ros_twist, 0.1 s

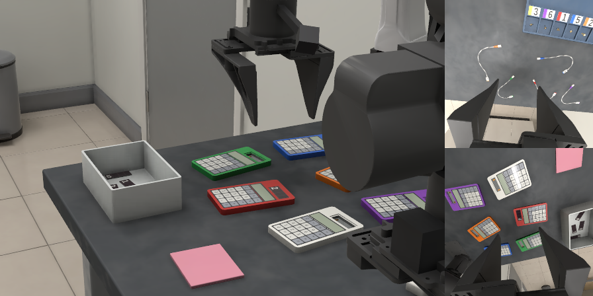R 346 -155 118, 0 1 -100, 100 -3 0, 75. L 400 292 112, -1 2 -100, -1 100 2, 75. Camera 744 605 434, -35 -85 -39, -93 38 1

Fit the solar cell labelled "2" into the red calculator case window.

finished: true
